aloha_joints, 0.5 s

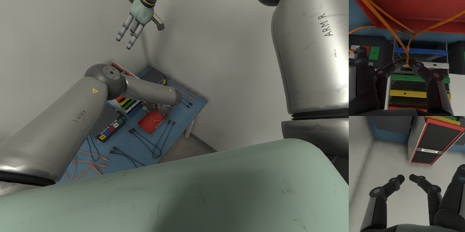R joints 114 9 -114 60 -46 29 11, 746 44 443, 32 46 -83, -83 56 -1, 9, tips 0 -14 145, 23 102 130, 0 13 147, -23 102 129. L joints 82 -14 -135 70 -81 -33 136, 600 77 93, 61 47 -64, -61 79 0, 3, tips 0 12 144, 23 -87 141, 0 -9 146, -23 -84 143. Torso joints 889. Base. Camera 121 -13 757, 47 -9 -88, -19 -98 0
[1.431, -0.243, -2.348, 1.224, -1.408, -0.579, 2.375, 0.02, 0.000, 0.012, 0.144, 0.023, -0.087, 0.141, 0.000, -0.009, 0.146, -0.023, -0.084, 0.143, 1.992, 0.151, -1.989, 1.049, -0.799, 0.503, 0.199, 0.07, 0.000, -0.014, 0.145, 0.023, 0.102, 0.130, 0.000, 0.013, 0.147, -0.023, 0.102, 0.129, 0.889, 0.000, 0.000, 0.000]

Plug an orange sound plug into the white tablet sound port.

[1.411, -0.241, -2.348, 1.194, -1.423, -0.619, 2.368, 0.00, 0.000, -0.002, 0.138, 0.023, -0.087, 0.141, 0.000, 0.013, 0.135, -0.023, -0.089, 0.140, 1.992, 0.150, -1.989, 1.048, -0.800, 0.505, 0.199, 0.08, 0.000, -0.014, 0.144, 0.023, 0.103, 0.129, 0.000, 0.013, 0.147, -0.023, 0.102, 0.129, 0.888, 0.000, 0.000, 0.000]
